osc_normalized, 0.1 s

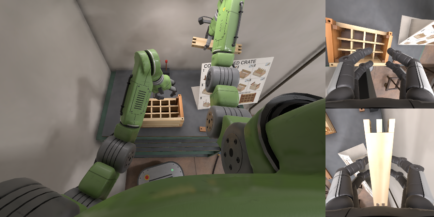R 645 -421 342, 23 -7 -97, 87 -42 24, 43, tips 18 -29 146, 18 30 146, -18 30 146, -18 -29 146. L 454 -131 256, 13 -31 -94, -10 -95 30, 32, tips 18 24 147, 18 -24 146, -18 -24 147, -18 24 147. Base. Head -15 62. Camera 97 -19 791, 46 -12 -88, -26 -97 0

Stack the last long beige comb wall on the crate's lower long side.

[0.092, 0.112, -0.044, 0.072, 0.041, 0.011, 0.55, 0.000, 0.000, 0.000, 0.000, 0.000, 0.000, 0.000, 0.000, 0.000, 0.000, 0.000, 0.000, 0.030, 0.006, -0.019, -0.069, -0.034, 0.075, 0.49, 0.000, 0.000, 0.000, 0.000, 0.000, 0.000, 0.000, 0.000, 0.000, 0.000, 0.000, 0.000, 0.000, 0.000, 0.000, 0.000, 0.000]
